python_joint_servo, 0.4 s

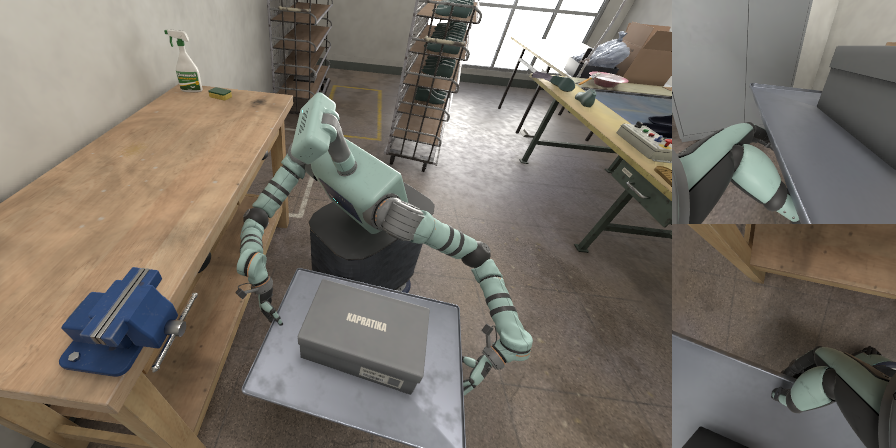R joints 82 12 -43 82 -150 99 -63, 549 175 625, -15 91 -38, 7 -37 -93, 0, tips 13 38 103, 18 49 104, 2 49 103. L joints -28 31 56 89 147 -79 6, 237 582 598, 43 -69 -58, -82 -57 8, 78, tips 15 6 103, 17 -80 106, 3 -90 105. Torso joints 19. Camera 770 634 1490, -50 -55 -67, -78 62 7
right.servo_j([1.424, 0.208, -0.746, 1.426, -2.610, 1.731, -1.103])
right.gripper.move(0.000)
right.move_thumb(0.013, 0.038, 0.103)
right.move_index(0.018, 0.049, 0.104)
right.move_middle(0.002, 0.049, 0.103)
left.servo_j([-0.493, 0.548, 0.981, 1.555, 2.570, -1.379, 0.109])
left.gripper.move(0.078)
left.move_thumb(0.015, 0.006, 0.103)
left.move_index(0.017, -0.080, 0.106)
left.move_middle(0.003, -0.090, 0.105)
torso.move(0.019)

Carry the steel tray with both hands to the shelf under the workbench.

right.servo_j([1.465, 0.219, -0.841, 1.208, -2.412, 1.469, -1.095])
right.move_thumb(0.014, 0.061, 0.090)
right.move_index(0.016, 0.026, 0.091)
right.move_middle(0.004, 0.032, 0.092)
left.servo_j([-0.296, 0.641, 0.884, 1.396, 2.464, -1.348, 0.039])
left.move_thumb(0.016, 0.005, 0.103)
left.move_index(0.018, -0.079, 0.106)
